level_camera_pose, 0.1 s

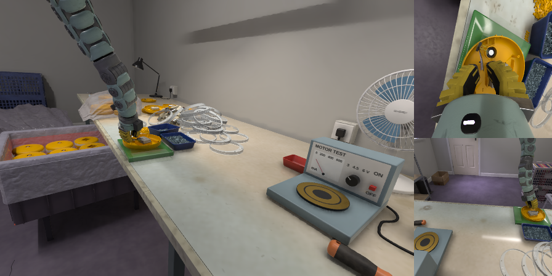R -293 271 796, -8 88 47, 44 -39 81, 16. Camera 335, 2 31 95, 100 -8 0
R427568449492588547544461581016

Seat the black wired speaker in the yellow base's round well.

R427563448492588547544461581014
